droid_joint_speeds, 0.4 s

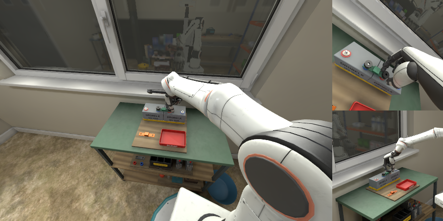R joints -43 9 101 -37 45 30, 538 399 140, 0 0 -100, 96 30 -1, 1, tips 1 50 176, 41 81 177, 9 63 113, -14 57 101, -30 55 90. Torso joints 353. Camera 16 192 644, 66 30 -69, 41 -91 0

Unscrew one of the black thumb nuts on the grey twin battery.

[0.00, 0.00, 0.00, 0.00, 0.00, 0.00, 0.86, 0.051, -0.023, 0.000, -0.048, 0.022, 0.001, 0.000, 0.000, 0.000, 0.000, 0.000, 0.000, 0.000, 0.000, 0.000, 0.000]
